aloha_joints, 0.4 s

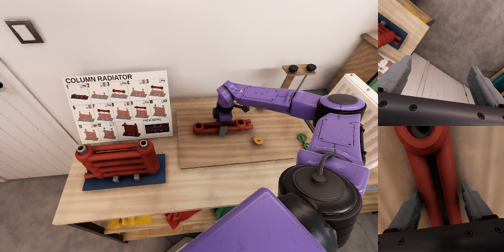R joints 66 76 93 93 59 83 111, 467 -449 36, 0 0 -100, -89 45 0, 67. L joints 169 1 -19 86 33 -100 12, 470 372 460, 0 0 -100, 0 100 0, 94. Torso joints 835. Base. Head -33 52. Camera 114 -41 695, 52 -34 -79, -54 -84 0
[2.956, 0.026, -0.330, 1.508, 0.573, -1.744, 0.204, 1.00, 1.146, 1.330, 1.629, 1.632, 1.030, 1.451, 1.946, 0.71, 0.835, 0.000, 0.000, 0.000, -0.574, 0.902]

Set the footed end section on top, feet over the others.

[2.956, 0.026, -0.330, 1.508, 0.573, -1.744, 0.204, 1.00, 1.144, 1.331, 1.629, 1.637, 1.024, 1.443, 1.955, 0.47, 0.835, 0.000, 0.000, 0.000, -0.572, 0.901]
